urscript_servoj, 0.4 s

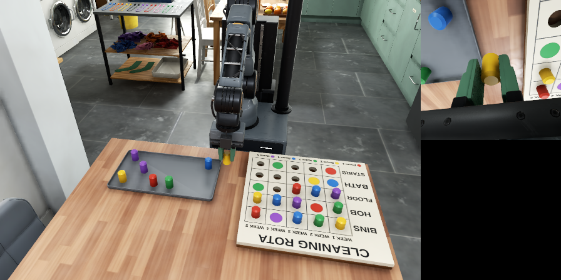R joints -2 9 116 0 55 0, 443 10 1041, 0 -1 -100, -4 100 -1, 23. Torso joints 525. Base. Camera 1215 131 1665, -79 -18 -59, -21 98 -1
servoj([-0.0297, 0.1622, 2.0179, -0.0086, 0.9640, -0.0015])
rq_move(193)
set_torso([0.525])
set_base([0.000, 0.000, 0.0000])

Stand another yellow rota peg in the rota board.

servoj([-0.2567, 0.2597, 1.8952, 0.0017, 0.9874, 0.2286])
rq_move(255)
